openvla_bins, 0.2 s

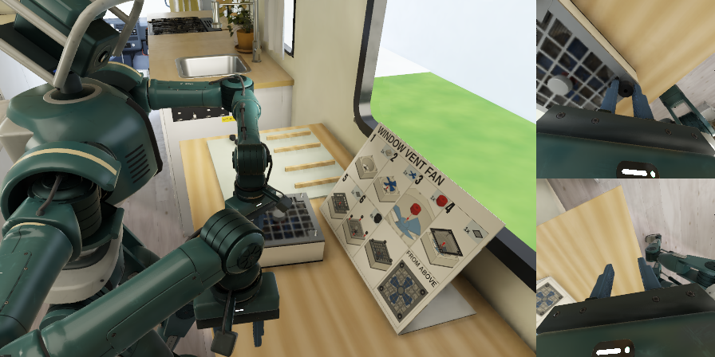R -43 244 556, 0 82 58, -99 9 -13, 43. L -37 134 852, -1 83 56, -74 38 -56, 24. Base. Camera 1543, 0 -83 -56

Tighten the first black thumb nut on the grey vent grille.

128 128 128 128 128 128 99 128 128 128 128 174 160 34 128 128 128
